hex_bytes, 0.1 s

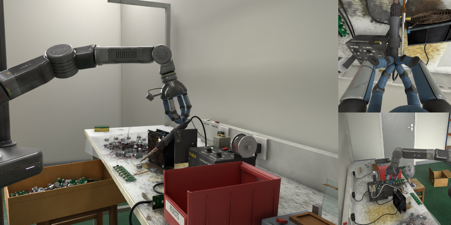R 48 154 1087, 29 96 -3, 39 -9 92, 11, tips 0 -14 146, 13 0 146, 0 13 146, -9 -1 144. Camera 349, 0 12 99, 100 -1 0

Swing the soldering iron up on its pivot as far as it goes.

7F481A83E800800800EC5800800800800800800800800800800800800
